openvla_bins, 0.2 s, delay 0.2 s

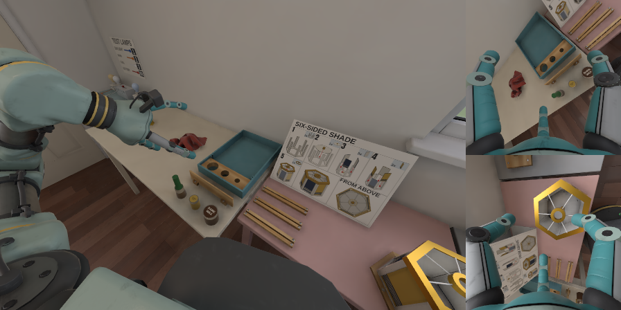R 534 186 255, 28 59 76, -89 46 -3, 100, tips 0 -58 147, 50 29 147, -50 29 147. L -153 -51 412, 50 16 85, 62 62 -48, 142, tips 0 82 147, 71 -41 147, -71 -41 147. Base. Camera 608, 0 -75 -66

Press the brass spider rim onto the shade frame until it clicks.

done
